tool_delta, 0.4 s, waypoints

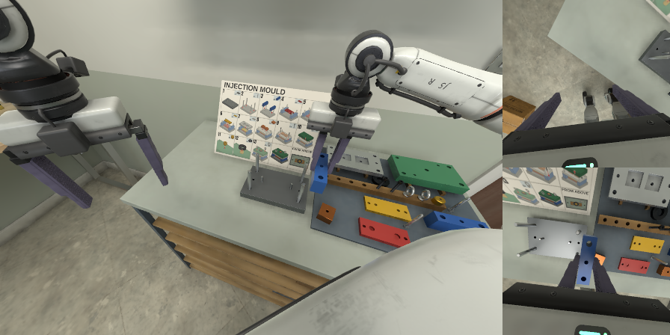R 192 321 328, 0 100 -1, 94 0 -33, 32. L -250 265 209, 0 100 0, 92 0 40, 128. Base. Camera 488, 0 70 71, 100 0 0

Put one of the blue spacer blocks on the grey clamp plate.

R510353495500500499469 L500500500500500500500 B500500500
